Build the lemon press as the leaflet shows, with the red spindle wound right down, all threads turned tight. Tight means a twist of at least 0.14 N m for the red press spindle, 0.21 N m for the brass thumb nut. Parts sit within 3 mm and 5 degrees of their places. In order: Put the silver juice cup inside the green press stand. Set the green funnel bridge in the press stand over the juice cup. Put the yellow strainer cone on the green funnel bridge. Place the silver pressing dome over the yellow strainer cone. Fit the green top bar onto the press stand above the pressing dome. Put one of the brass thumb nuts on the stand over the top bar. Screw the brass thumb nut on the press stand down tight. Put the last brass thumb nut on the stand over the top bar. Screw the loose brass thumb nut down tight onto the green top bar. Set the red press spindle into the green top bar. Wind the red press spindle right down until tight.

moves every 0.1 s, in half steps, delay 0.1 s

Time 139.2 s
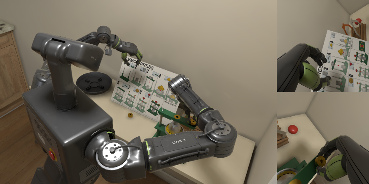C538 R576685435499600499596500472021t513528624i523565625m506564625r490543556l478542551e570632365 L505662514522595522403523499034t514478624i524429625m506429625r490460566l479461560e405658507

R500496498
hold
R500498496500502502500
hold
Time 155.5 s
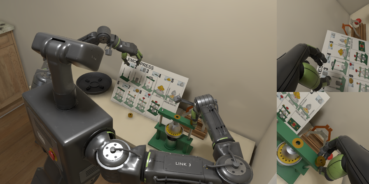C538 R576686435500600499535501594018t509530624i524564625m506562625r490542556l478542551e571636336 L505662514522595522403523499034t514478624i524429625m506429625r490460566l479461560e405658507

R498494498500558500500t516531487
R500494500500550498500
R496496503500522500500i497483494m500491496
Rt513530488m500493497
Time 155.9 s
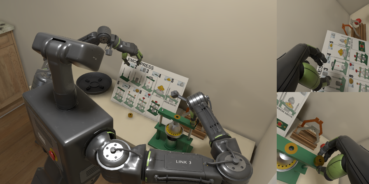C538 R577686434500600499561501580017t512530624i524565626m505558623r490543556l478542551e572635339 L506662514522595522403523499034t514478624i524429625m506429625r490460566l479461560e405658507

Rt513529488m500494497
Rt511524492i497487496m500495498
Rt505509498i499495499m500498499
R494496503500498500500t500499500i500501500m500501500
R496496503500494500500t500497500i500503500m500503500
R496496503500486500500t501496500i500505500m500505500
R496498502500460500500t503495500i500506500m500508501r500498503l500500502
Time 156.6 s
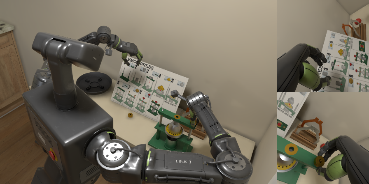C538 R577686435500600499560501580022t511527624i524566626m505560624r490543556l478542551e572635339 L505662514522595522403523499034t514478624i524429625m506429625r490460566l479461560e405658507

R496500500498432500500t504497500i500502500m501508501r500498506l501498505
R500500498500418500500t504499500m501505501r500498506l500498503
R500498496502416502500t502501500r500500503l501498505
R500498498502428500500t500501500r500500502l500500503
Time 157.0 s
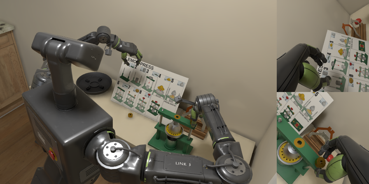C538 R576686436500600498521501598032t515522624i524570626m506569625r490541561l478540555e572637337 L505662514522595522403523499034t514478624i524429625m506429625r490460566l479461560e405658507

R498498500502456500500r500499503
R496498500500484500500l500500502
Rr500500502
Rr500500502
